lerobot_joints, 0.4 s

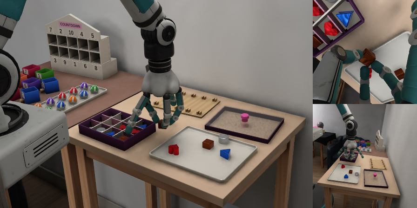R joints 22 25 120 0 34 77, 473 -171 67, 0 0 -100, -16 -99 0, 21, tips 0 -19 146, 102 -33 138, 12 16 146, -10 14 146, -102 -33 138. Torso joints 661. Camera -480 -670 613, 80 43 -42, 46 -89 -4
{"j1.pos": 22.4, "j2.pos": 25.3, "j3.pos": 120.4, "j4.pos": -0.4, "j5.pos": 34.4, "j6.pos": 77.3, "grip.pos": 14, "thumb_x.pos": 0.0, "thumb_y.pos": -18.8, "thumb_z.pos": 146.3, "index_x.pos": 102.0, "index_y.pos": -32.9, "index_z.pos": 137.9, "middle_x.pos": 11.5, "middle_y.pos": 16.1, "middle_z.pos": 146.2, "ring_x.pos": -10.4, "ring_y.pos": 14.0, "ring_z.pos": 145.7, "little_x.pos": -102.1, "little_y.pos": -33.3, "little_z.pos": 137.8, "t1.pos": 661.3}

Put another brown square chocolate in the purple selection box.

{"j1.pos": 8.6, "j2.pos": 24.5, "j3.pos": 121.6, "j4.pos": 0.3, "j5.pos": 33.6, "j6.pos": 102.4, "grip.pos": 11, "thumb_x.pos": 0.0, "thumb_y.pos": -17.5, "thumb_z.pos": 145.4, "index_x.pos": 101.7, "index_y.pos": -32.7, "index_z.pos": 138.1, "middle_x.pos": 10.4, "middle_y.pos": 13.6, "middle_z.pos": 145.1, "ring_x.pos": -10.2, "ring_y.pos": 13.7, "ring_z.pos": 145.6, "little_x.pos": -102.5, "little_y.pos": -32.9, "little_z.pos": 137.6, "t1.pos": 661.3}
